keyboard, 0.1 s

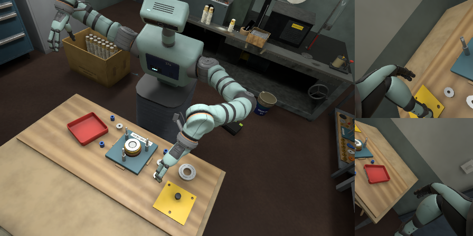R -378 476 756, 0 100 0, -36 0 -93, 81, tips 13 -10 103, 18 89 104, 3 90 105. L 64 600 312, 0 100 -1, 61 0 79, 76, tips 13 5 104, 20 -84 105, 6 -84 105. Base. Camera 740, 12 74 66, 99 -16 0

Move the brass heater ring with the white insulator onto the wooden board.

L> a16 r6 w16 e2
